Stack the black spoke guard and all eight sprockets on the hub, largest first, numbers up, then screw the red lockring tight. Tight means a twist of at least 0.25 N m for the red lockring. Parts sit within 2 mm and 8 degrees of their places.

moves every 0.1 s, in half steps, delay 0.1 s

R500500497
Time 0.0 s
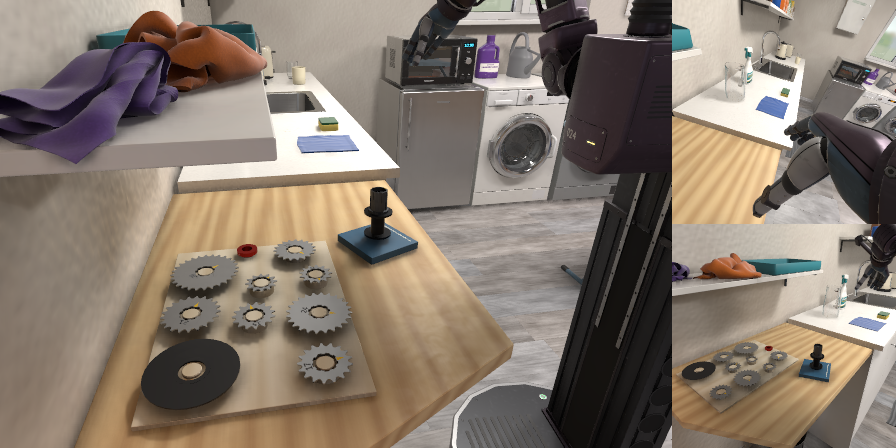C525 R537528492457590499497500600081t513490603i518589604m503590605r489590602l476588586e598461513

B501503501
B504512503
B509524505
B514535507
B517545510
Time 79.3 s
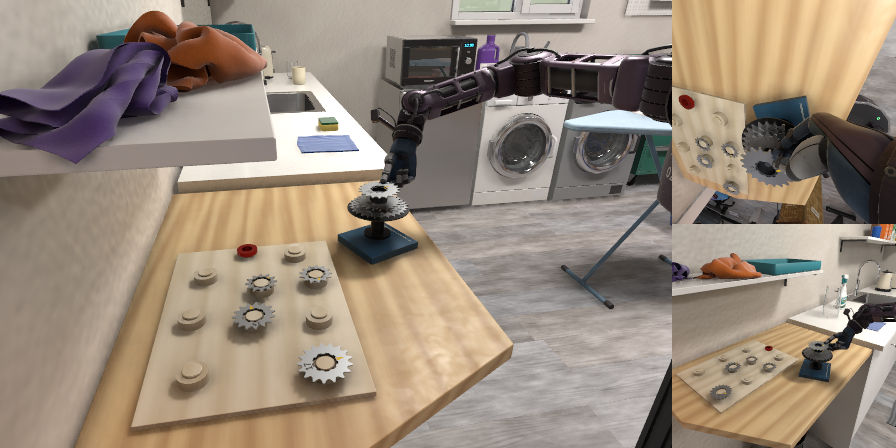C525 R523585466460514409505599514000t513535604i519543605m506543604r491536547l482535543e605536505

hold
hold
hold
hold
R499498496
hold
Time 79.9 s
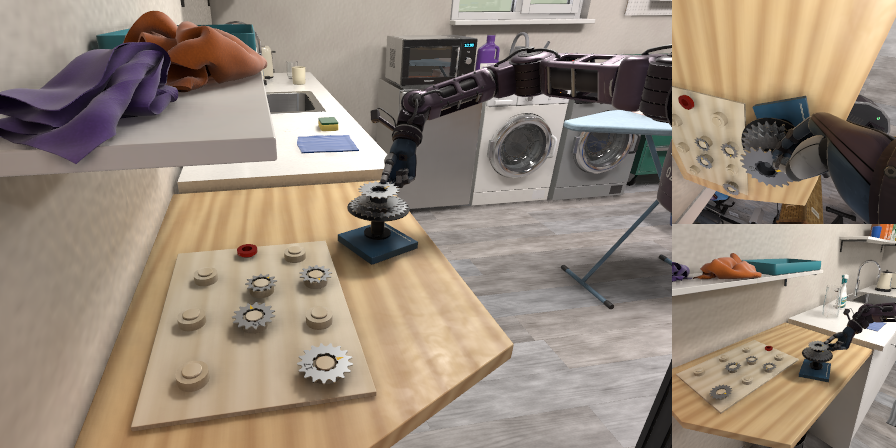C525 R522585466460515409505599514000t513535604i519543605m506543604r491536547l482535543e605536505

hold
R502496496510502497500t505534478i496483491m498487493
R503494497518502493500t502517492i498492496m499494497
R503488500527500488500t500499500i500501500m500501500
R504488502533500483500t500498500i500503500m500502500
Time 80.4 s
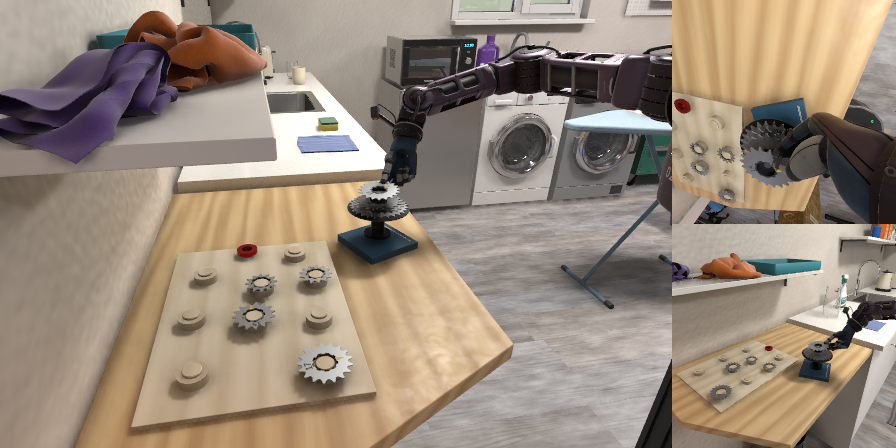C525 R523584466461525412509597524000t513533604i519543605m506543604r491536547l482535543e604534505

R505486506537500482500t500497500i500505500m500504500e485462491
R507488505537500482500t500488500i500513500m500513500r500500501l500499502e481464490
R507496505537500482500t500478500i500520500m500523500r500500503l500499503e476468486
R505508506536500484500t500483500i500518500m500518500r500499504l500499502
R506516508534500485500m500510500r500497504l501498503
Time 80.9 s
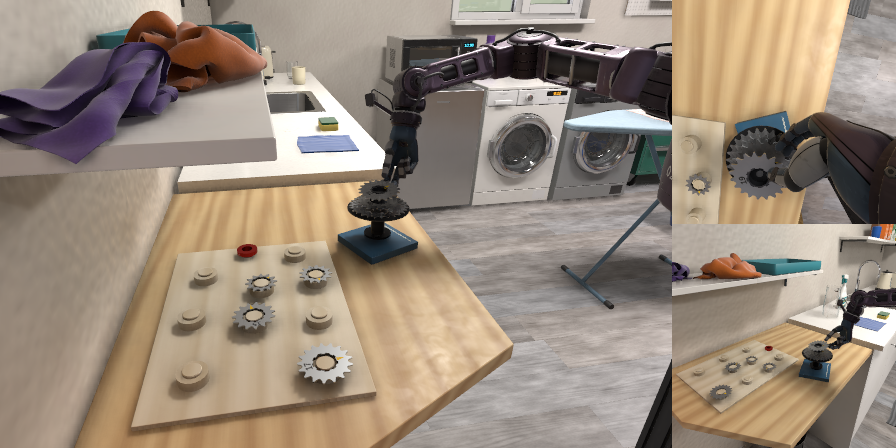C525 R524584468467557425523582552037t513515604i519563605m506565604r491536550l482534546e599526502

R506516508531500487500m500502501r500498504l501499503
R505516506522500489500r500499504
R503516503513500494500r500500502
R503516500r500500502l500500501
R502516499l500500501
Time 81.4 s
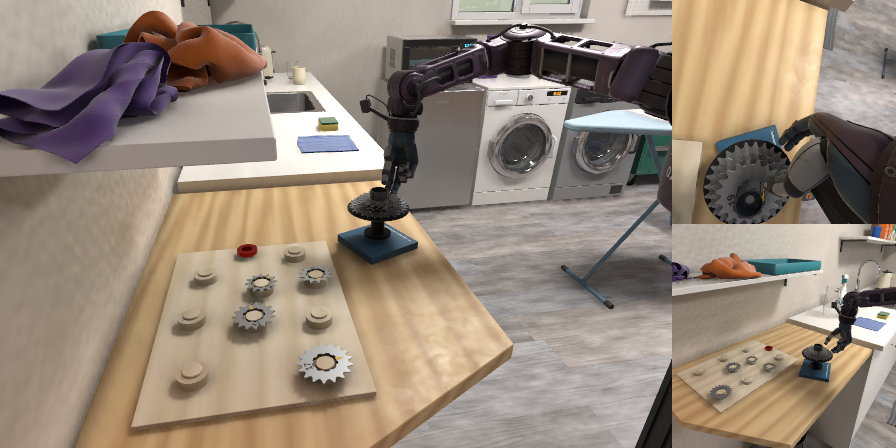C525 R525589470471571436528571565043t513512604i519567605m506567605r491534555l482533549e595524499

R502516499l500500501
R500514497
hold
R503502497
hold
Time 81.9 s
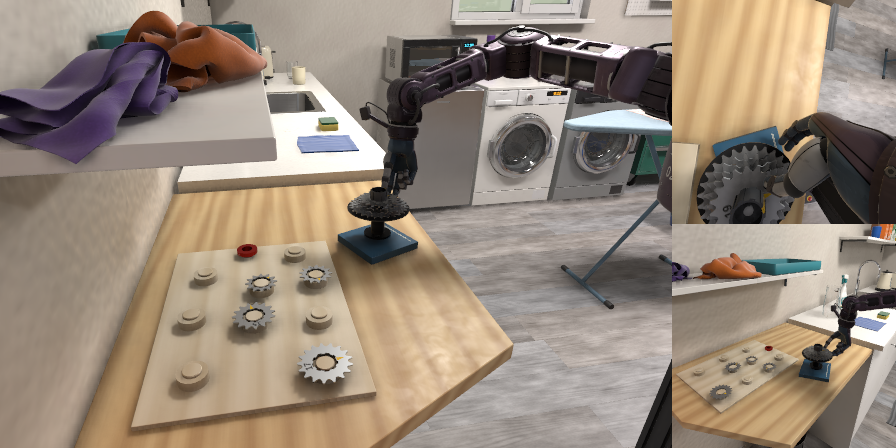C525 R525592470471571436528571565043t513512604i519567605m506567605r491534556l482533550e594526499

hold
hold
R505486509
R510474518
R512470524
R512478521
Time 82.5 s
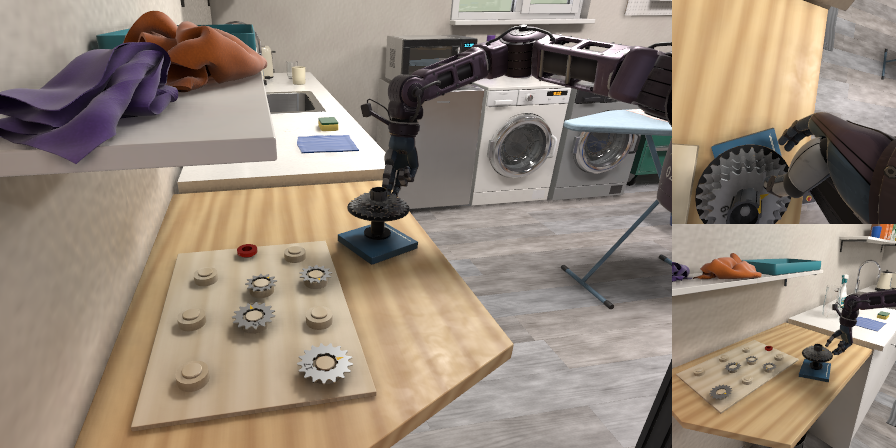C525 R526589473471571435528571565043t513512604i519567605m506567605r491534556l482533550e597525501

hold
R504496502
hold
hold
R506482482t500494501i500506501m500506500
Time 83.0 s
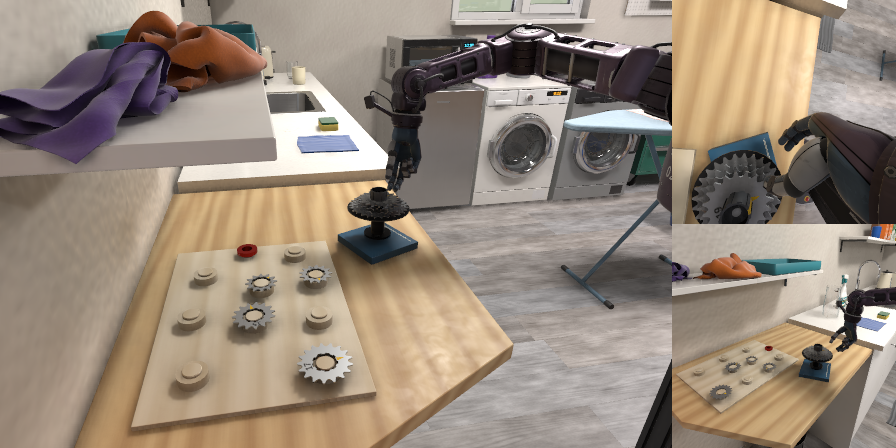C525 R527587475471571435528571565043t513512604i519567605m506567605r491534556l482533550e599525501

R512466464t500483501i500517501m500518500
R521448444t500483500i500514501
R525436430i500510499e505464496
R527430426e500452490
R526434427e498454488
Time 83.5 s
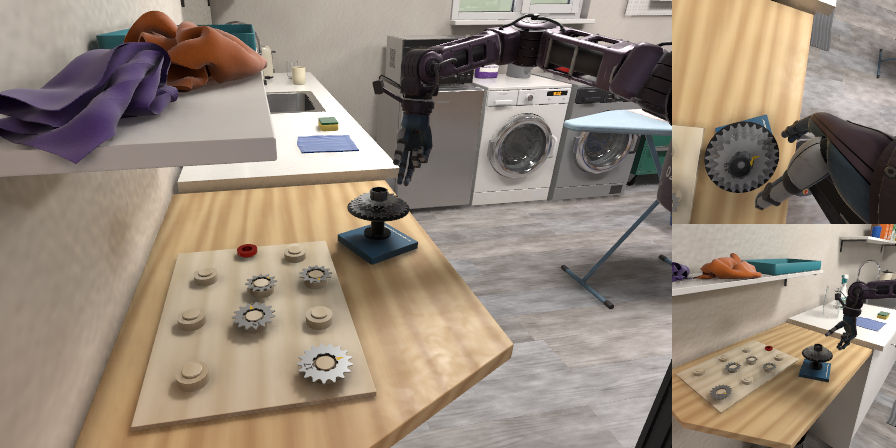C525 R532574462471571436528571565078t512494605i520584606m506584605r491534556l482533550e600517501

R521450444e497468490
R514466463e499474493
R508482481
hold
hold
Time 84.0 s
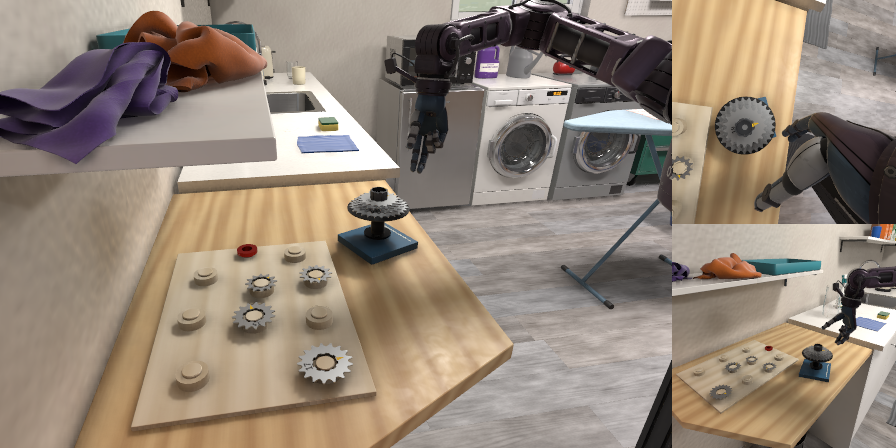C525 R535567454471571436528571565078t512494604i520585605m506584605r491534556l482533550e599512499

hold
R500500497
R498500488496502498500
R494500474487506497500
R488500458479510494500
R484500443470514491500e479500487
R477498425463520489500e473500483
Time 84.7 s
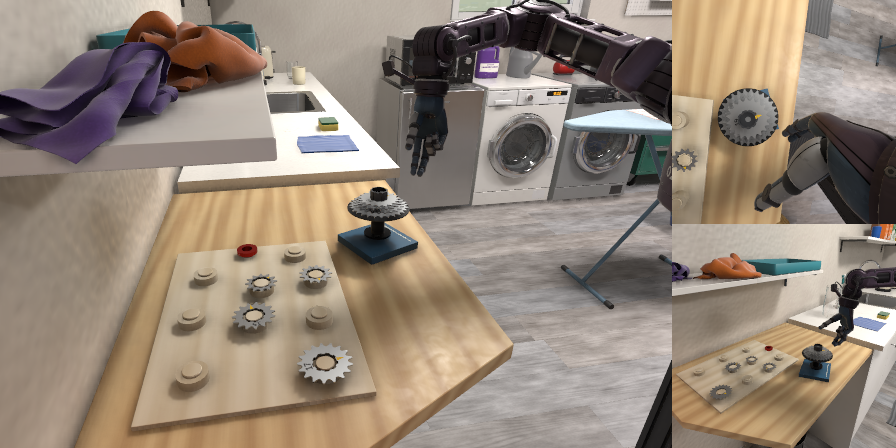C525 R534567450470566431532575558078t512494604i520585605m506584605r491534556l482533550e597512498

R470496413453526487500e464506478
R461492400446534482500e457508473
R451486393440540477500e455512470
R441482391436548472500e448522465
R430482392434556467500e447528461
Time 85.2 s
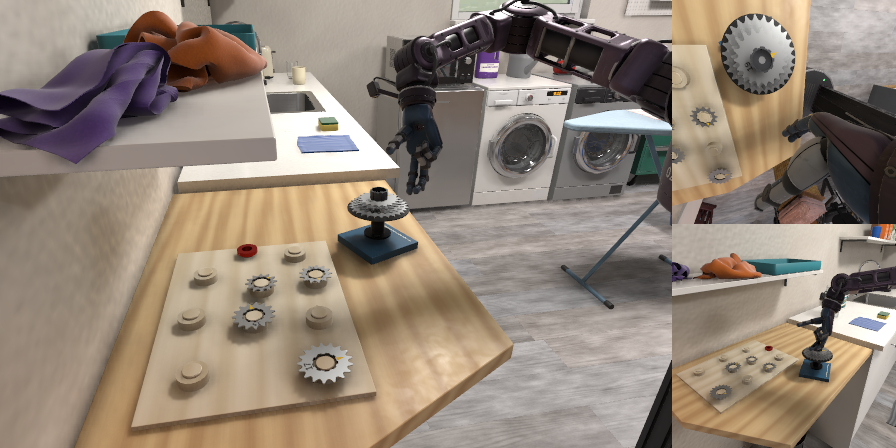C525 R523564425457537418555583508079t512494604i520585605m506585605r491534556l482533550e585514490

R418484397431566461500e446534456
R407490403431572453500e444542450
R400502416433578447500e447546448
R399518430435582440500e447550442
R402538444438584434500e456556443
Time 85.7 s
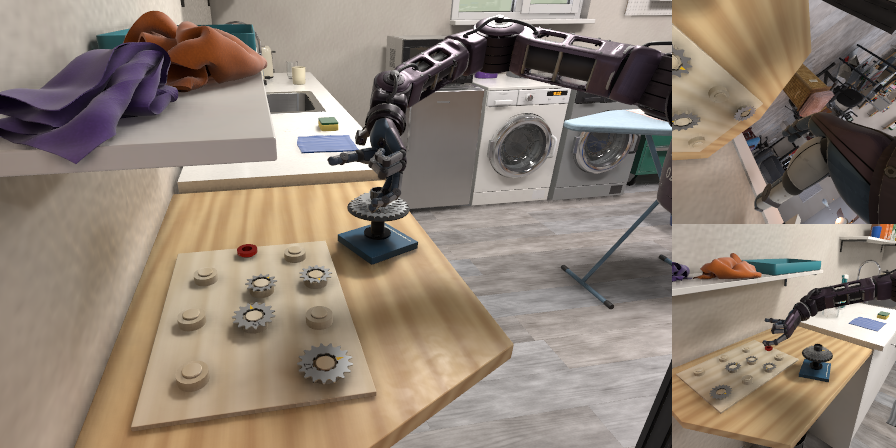C525 R500562402422519440562541433079t512494604i520585605m506585605r491534556l482533550e571523476

R409560456442584429500
R420576460446584425500
R434588458451586419500
R452594448455586418500
R476594439463580417500e476550408
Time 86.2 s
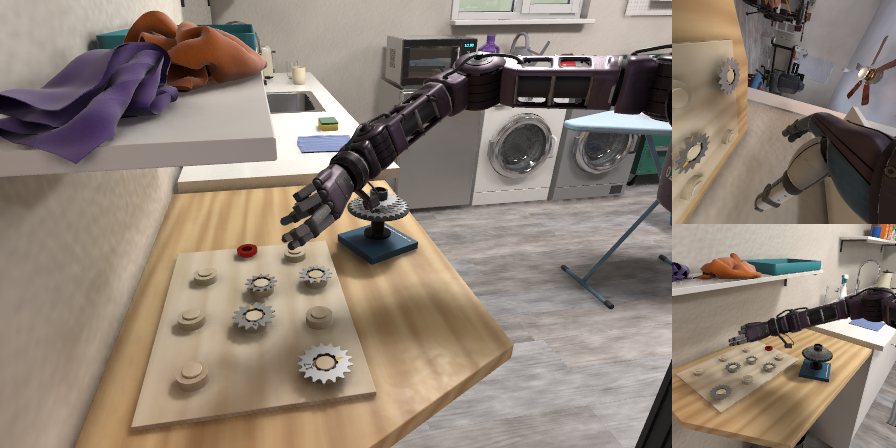C525 R479580392419557485501477403079t512494604i520585605m506585605r491534556l482533550e561537458

R502588431468572417500e483552407
R529578425476558421500e490546412
R543560423481548430500e494534417
R550542428487536441500e497522427
R550526435491528451500e499516436
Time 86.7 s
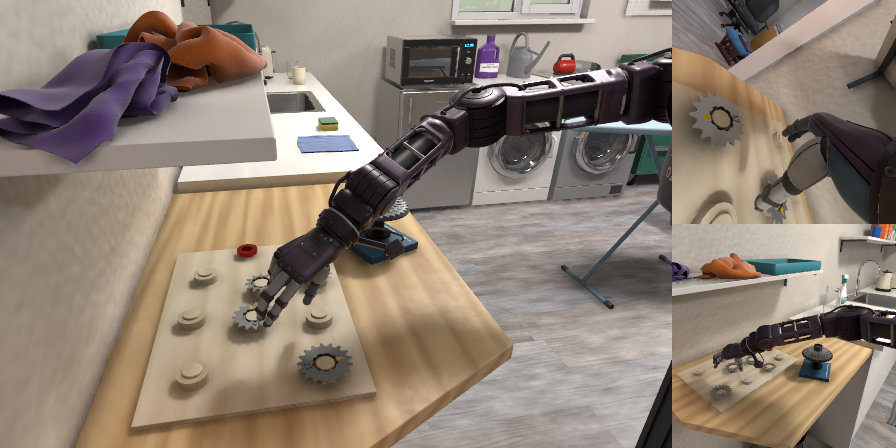C525 R484601376469595500436479426079t512494604i520585605m506585605r491534556l482533550e558547437

R545518445494520461500
R540512457496514470500
R527506473498508478500
R514500486
R506498495499500496500
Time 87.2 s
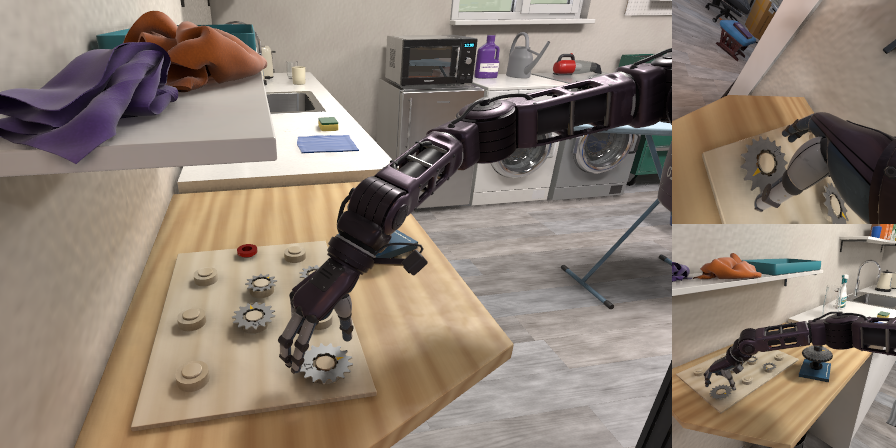C525 R494605365497600498423497436079t512494604i520585605m506585605r491534556l482533550e559549428

R503498497
hold
hold
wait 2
R503500500
hold
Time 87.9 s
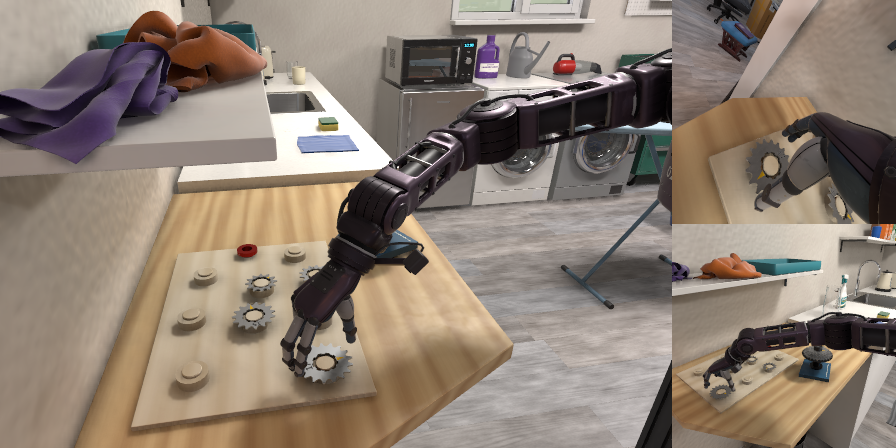C525 R494605364498600498423497436079t512494604i520585605m506585605r491534556l482533550e559549428

hold
R503498500
hold
hold
R500510500
R501520502
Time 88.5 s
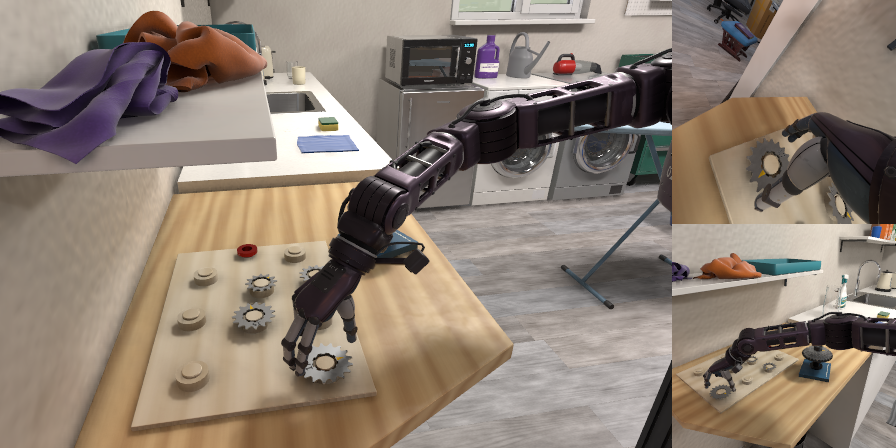C525 R494605365498600498423497436079t512494604i520585605m506585605r491534556l482533550e559549428

R503522500
R502516499501500502500
R502508499
hold
hold
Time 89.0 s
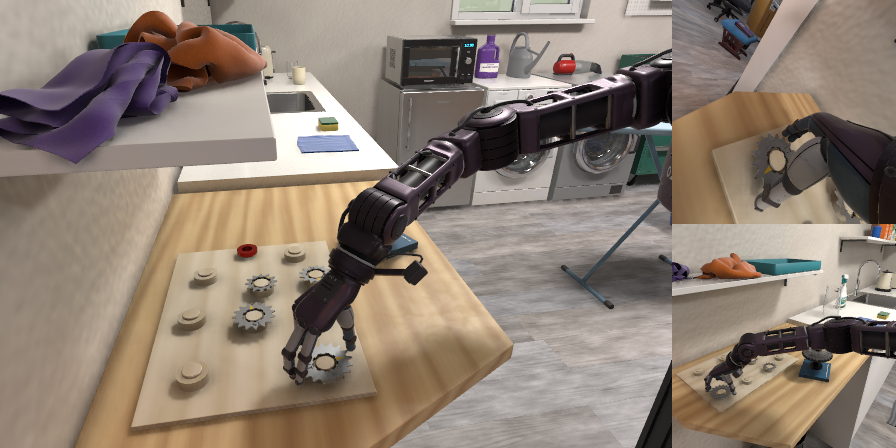C525 R494609365497600498423497436079t512494604i520585605m506585605r491534556l482533550e560551427

hold
Rt500505500i500495500m500495500
hold
Rt500505500i500496500
Rt500504501r500500499
Rt500505501r500500498l500500498
Rt500506501i500497501m500497500r500500497
